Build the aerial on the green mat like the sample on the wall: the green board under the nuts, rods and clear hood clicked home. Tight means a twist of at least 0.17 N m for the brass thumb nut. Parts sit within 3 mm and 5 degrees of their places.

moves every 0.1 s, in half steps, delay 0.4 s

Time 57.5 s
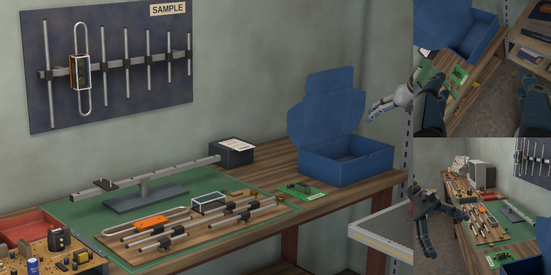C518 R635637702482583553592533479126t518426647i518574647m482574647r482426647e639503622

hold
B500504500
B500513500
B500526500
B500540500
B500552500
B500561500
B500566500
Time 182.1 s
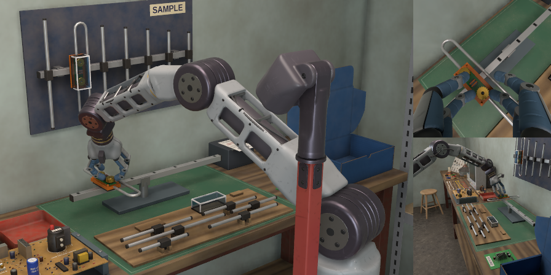C518 R430669691503586551600501493043t518470647i518529646m482521644r482478643e499584605

R500494500496486499500t500503500i500497500m500497501r500502501
R499480504486458497500t500507500i500494500m500493500r500506500
R498468506480434497500t500509500i500491500m500490500r500509500
R496476505484420498500t500510500i500489500m500489500r500511500
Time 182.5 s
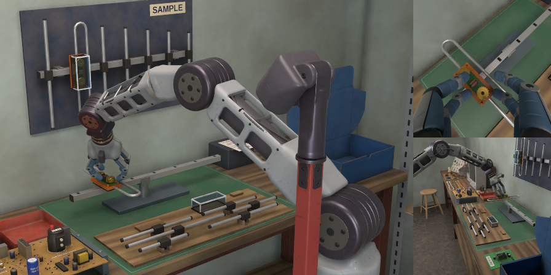C518 R430669691503586551600501493043t518470647i518529646m482529646r482471646e499584605

R494492500494414500500t500508500m500496500
R495502496498414499500t500504499i500494498m500494498r500506498
R495502496500416500500t500501500i500499500m500498500r500501500
R495502496500416500500t500503500i500497500m500496500r500503500
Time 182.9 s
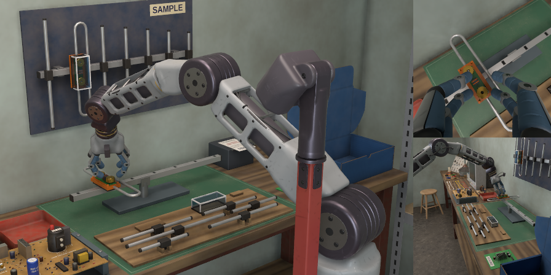C518 R429665692490590542597500524028t518479647i518522647m482521647r482478647e505580607

R495502496499416502500t500503499i500497499m500497499r500503499
R496504494499412502500t500500501i500500501m500499500r500500501
R496508494499410502500t500501501i500499501m500499501r500501501
R496512494500438500500t500504498i500495498m500494498r500506498
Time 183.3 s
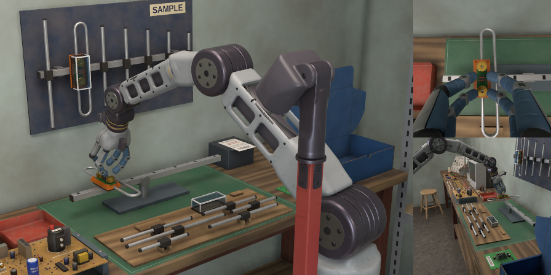C518 R428665691471591531573500569015t518484646i518516646m482516646r482485646e510577610

R500514500500506500500t500501500i500499500m500500501r500501500
R500512504500562500500i500500501m500500501r500501499
R502510505500584500500r500502500
R504510506500584500500
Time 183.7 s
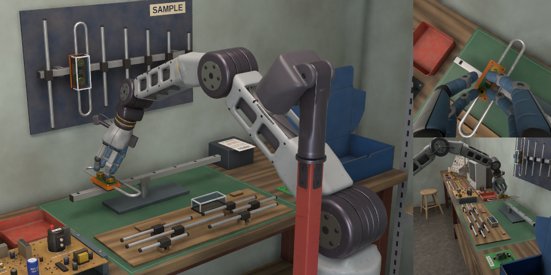C518 R426666689458591506515500599012t518486647i518514647m482513647r482486647e512583617

R505510504501582498500
R507510505501582498500
R507510503501584498500r500503500
R507510503500586500500m500500499
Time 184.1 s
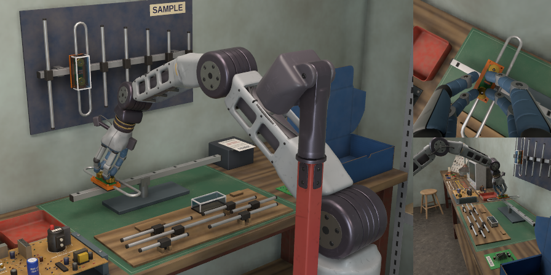C518 R427667690463591521550500586011t518487647i518513647m482513647r482485646e511578612

R508508501500590500500r500504500
R508506501501592498500
R506498500503550499500m500499500
R500486500503480499500
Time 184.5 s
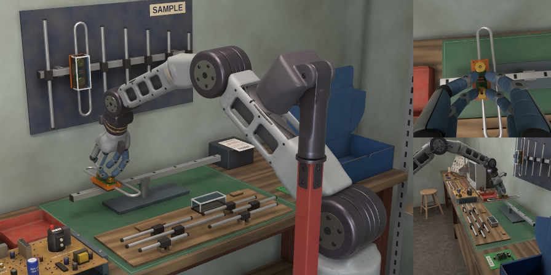C518 R428667692478591536585500553011t518487647i518513647m482513647r482485647e507579609

R498484499503428499500
R494492500500412500500r500504498
R493500497500412500500r500500499
R494500498500414500500r500498500
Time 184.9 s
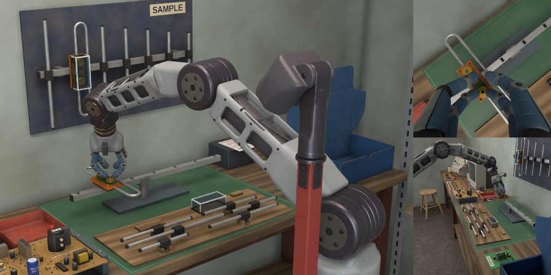C518 R430667692498591541600501502011t518487647i518513647m482515647r482487647e501585608

R495500496500416500500
R495500496499416502500
R496500494499414502500
R496506494499412502500
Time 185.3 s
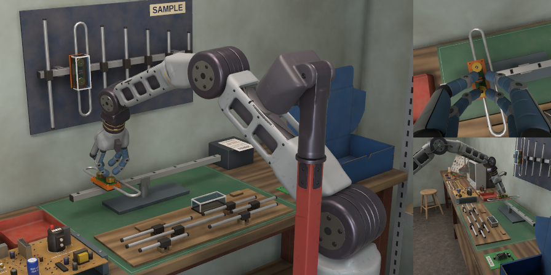C518 R428665691478591535585500553011t518487647i518513647m482513646r482489646e508578608

R496514494500420500500
R498514499500478500500
R500514504500544500500
R502514505500580500500
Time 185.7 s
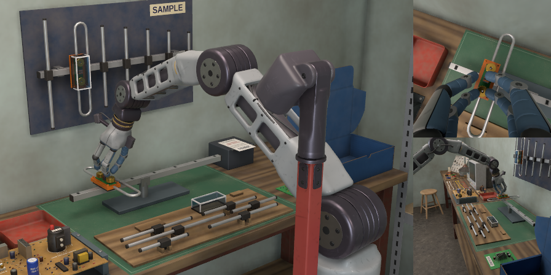C518 R427665690461591515535500594011t518487647i518513647m482513646r482487647e512580615

R502514505500584500500
R503514503500582500500m500501501
R505514504501582498500
R505514504503584499500
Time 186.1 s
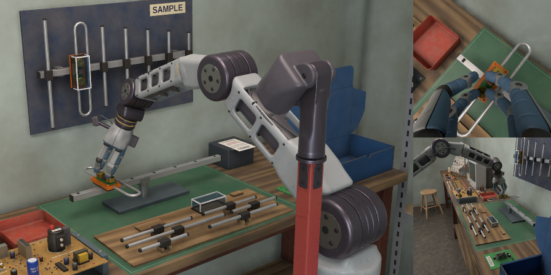C518 R427667689459591510525500597011t518487647i518513647m482512646r482487646e512581616

R507514503503586499500
R507512503503588499500
R508510501501590498500
R506506500503572499500m500502501
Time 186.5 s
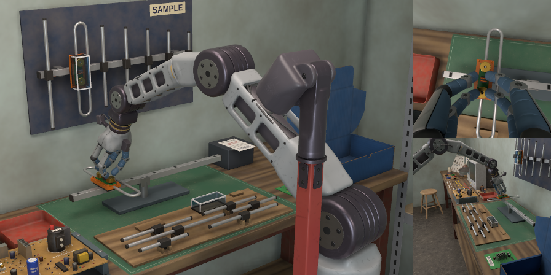C518 R428667691471591530573501568011t518487647i518513647m482513646r482487646e509578610

R503494499502510501500r500499501
R496488499502448501500
R494488498500416500500m500501501r500499501
R491498496500410500500
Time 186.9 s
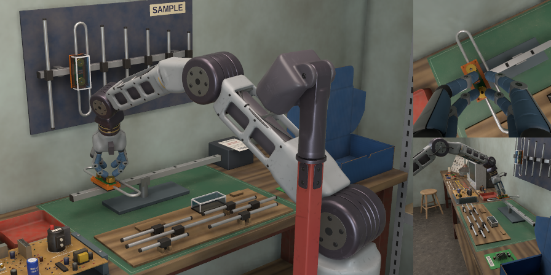C518 R430667692493591541599500516011t518487647i518513647m482512646r482487646e503583608

R494500498500414500500m500499500r500501500
R495500496501416503500m500499499
R495500496499416502500
R495500496500416500500
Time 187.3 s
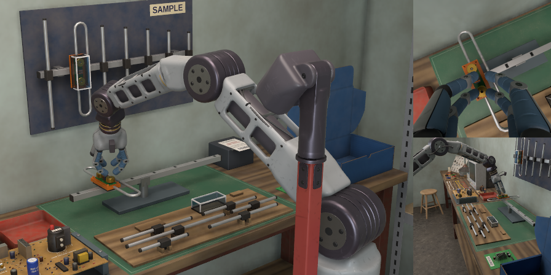C518 R429665691483591538591500541011t518487647i518513647m482514647r482486647e507578608

R496504494500412500500
R497510492499410502500
R499514497499450502500
R499516504500520500500
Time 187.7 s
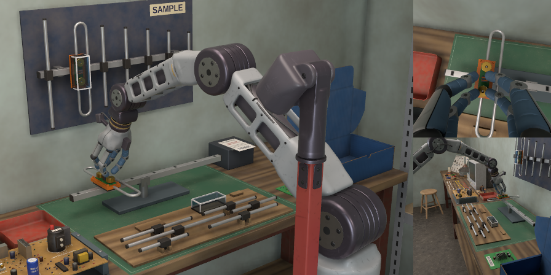C518 R427665690466591525560500580011t518487647i518513647m482513647r482487647e511577611

R500512504501570498500r500501499
R503512503501584498500
R505512504500584500500m500501502
R506512502500584500500
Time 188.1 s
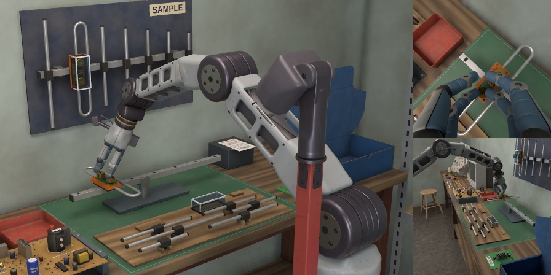C518 R426667689458590505511500599010t518487647i518513647m482512646r482486647e512583617

R506512502500584500500m500502502r500502499
R506512500500584500500m500503502
R508512501500586500500m500503502
R508510501500590500500r500503499
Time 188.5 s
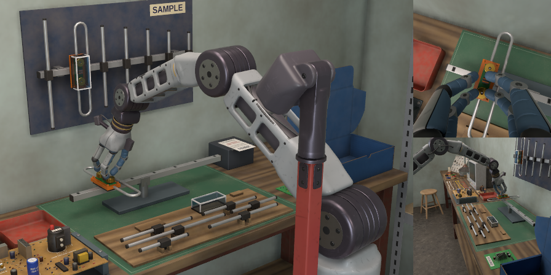C518 R427667691466591525558500581011t518487647i518513647m482512645r482486647e511578612

R508508501501590498500m500503503
R504508500503566499500m500504503
R503508499503532499500r500504499
Rr500504499
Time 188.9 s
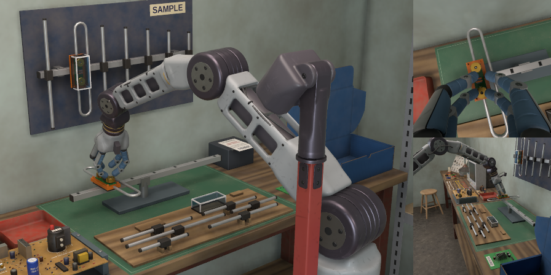C518 R429667692484591539593500537011t518487647i518513647m482512646r482485647e506580608

hold
Rm500505502
R500504500500488500500r500505499
R496494499500454500500
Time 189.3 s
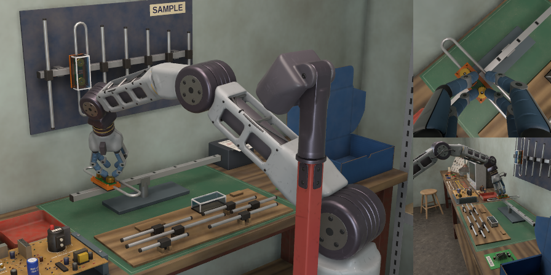C518 R431667692503591542600500493011t518487647i518513647m482512647r482486647e500586608

R494488498500424500500m500505502r500505498
R494490498502410501500
R493498497499410502500m500499499r500499500
R495502496499414502500m500497498r500497501
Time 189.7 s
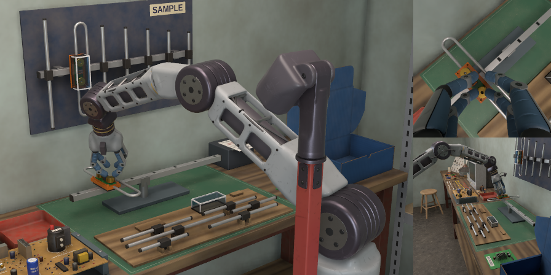C518 R430666692498591542600500505011t518487647i518513647m482513647r482487647e501584608

R495500496500416500500
R495500496500416500500
R495500496500416500500
R496506494499412502500
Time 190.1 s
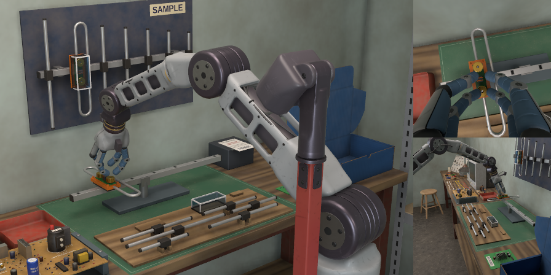C518 R428665691477591535583500556010t518487647i518513647m482515648r482490646e507578608

R497510492499410502500
R497514497499458502500
R499514504500526500500
R500514504501572498500
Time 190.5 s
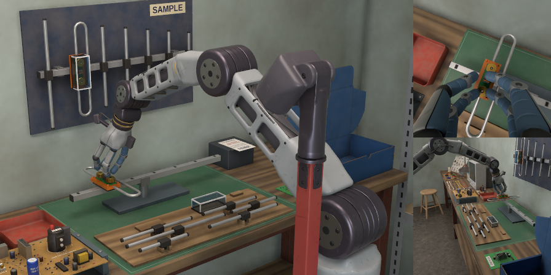C518 R427665690462591517540500592010t518487647i518513647m482513647r482488646e512578613

R502514505501584498500
R502514505500584500500
R505514504500584500500
R505514504502584501500r500499501
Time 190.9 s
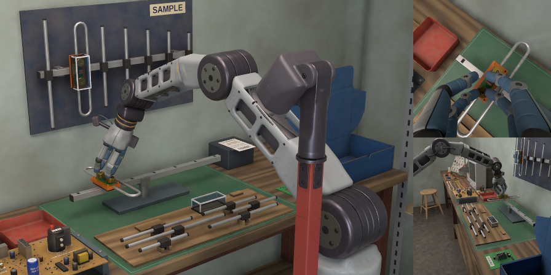C518 R427667690461591514534500594010t518487647i518513647m482513646r482487646e512580615

R507514503503584499500m500501501
R507514503501586498500
R508512501501590498500m500501502
R508508501503586499500r500499502
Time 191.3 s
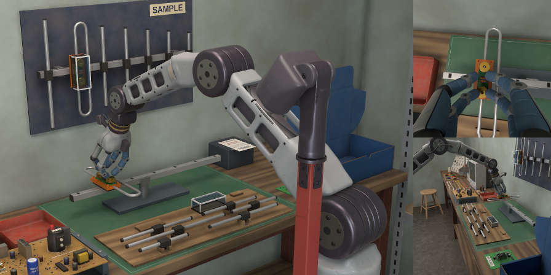C518 R428667691472591531575501566010t518487647i518513647m482513646r482487646e510578611

R503498499503530499500
R496490499503462499500
R494490498502420501500r500499501
R493494497500412500500m500500499r500500499
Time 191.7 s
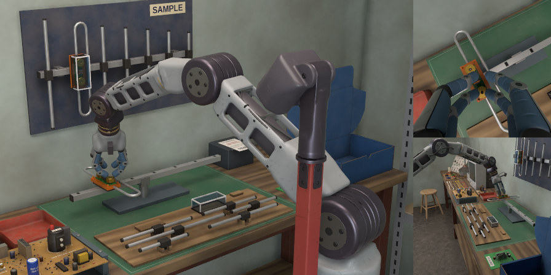C518 R430667692494591541599500513010t518487647i518513647m482512646r482487646e504582608

R493500497500414500500r500501499
R493500495499416502500
R495500496499416502500
R495500496499414502500
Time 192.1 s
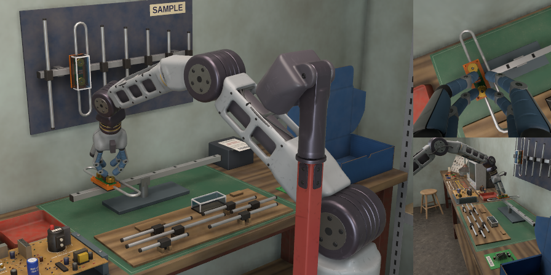C518 R429665691482591538590500544010t518487647i518513647m482513648r482486648e507579608

R496504494500412500500
R497508492500410500500
R498512495499434502500
R499514502499500502500
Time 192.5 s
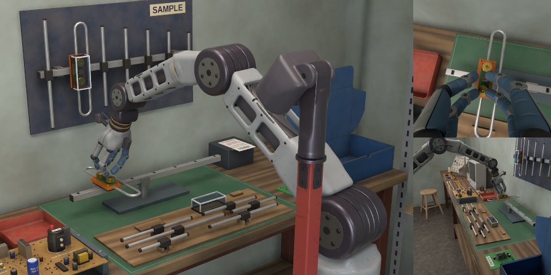C518 R427665690464591521551500586010t518487647i518513647m482513647r482487647e511578612

R500514504500558500500
R503512503501582498500
R505512504501584498500
R506512502500584500500m500502502
